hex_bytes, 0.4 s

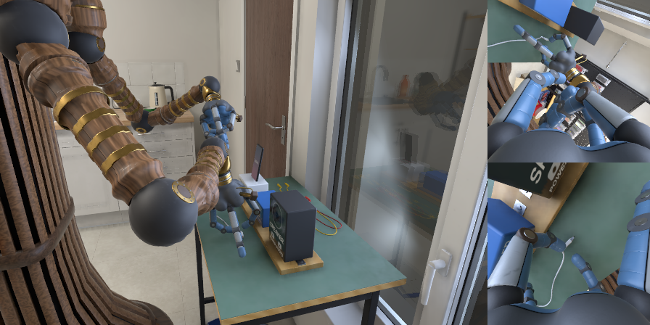R -17 537 865, 25 97 4, -96 25 -10, 23, tips 0 -21 163, 144 0 160, 0 22 163, -145 0 158. L -69 282 1022, 24 59 -77, 96 -28 8, 0, tips 0 -33 117, 22 1 179, 0 6 155, -22 0 179. Base. Camera 1369, 0 33 94, 100 0 0

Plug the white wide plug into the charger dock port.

7F27EC9297858367F4E0F8008008008008008008008008008008008008008027FB800800800FFF8008017EA800800800800800800800800800800800800
